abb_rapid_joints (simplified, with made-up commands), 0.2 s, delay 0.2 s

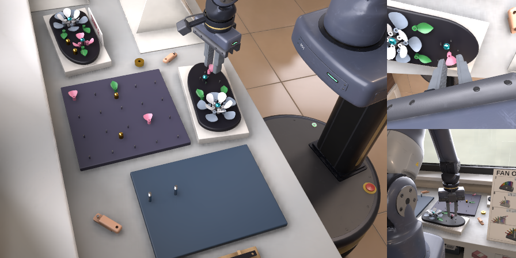R joints 15 41 111 -2 29 155, 394 -91 75, -2 -1 -100, 21 -98 1, 20. Torso joints 540. Base. Camera 863 580 815, -35 -53 -77, -88 47 7
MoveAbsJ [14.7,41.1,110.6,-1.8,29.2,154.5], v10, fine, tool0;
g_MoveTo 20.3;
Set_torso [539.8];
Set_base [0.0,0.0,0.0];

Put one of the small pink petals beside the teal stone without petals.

MoveAbsJ [15.0,42.7,111.2,-0.4,26.1,154.5], v40, fine, tool0;
g_MoveTo 0.1;
Set_base [0.1,0.2,0.0];
